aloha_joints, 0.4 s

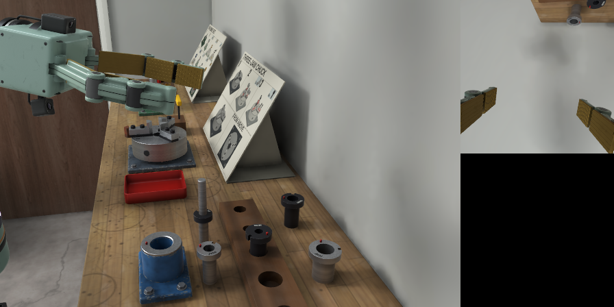R joints 54 23 142 143 68 5, 608 -489 373, 92 -34 -18, 34 94 -7, 152. Torso joints 152. Camera 557 -1085 530, 17 90 -40, 98 -19 -1
[0.950, 0.405, 2.485, 2.504, 1.183, 0.079, 0.86, 0.152]

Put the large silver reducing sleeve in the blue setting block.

[0.926, 0.352, 2.333, 2.248, 0.805, -0.140, 0.47, 0.152]
